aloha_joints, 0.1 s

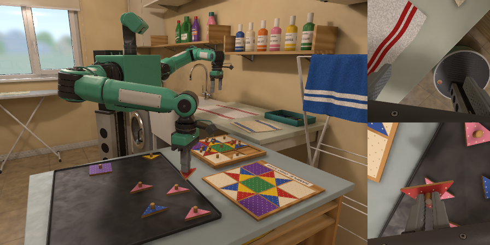R joints 92 56 -100 77 -87 83 16, 663 -459 92, -1 -1 -100, 9 -100 1, 11. L joints -10 105 17 127 106 -87 40, 406 411 222, 0 0 -100, 0 -100 0, 110. Torso joints 643. Base. Camera 1021 -1093 439, -48 84 -26, 87 50 -1
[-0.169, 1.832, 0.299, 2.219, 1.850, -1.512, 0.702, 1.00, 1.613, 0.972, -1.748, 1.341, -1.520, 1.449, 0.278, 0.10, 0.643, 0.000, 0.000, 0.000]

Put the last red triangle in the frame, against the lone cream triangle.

[-0.170, 1.828, 0.296, 2.221, 1.845, -1.510, 0.703, 1.00, 1.614, 0.884, -1.754, 1.382, -1.515, 1.434, 0.230, 0.00, 0.645, 0.000, 0.000, 0.000]
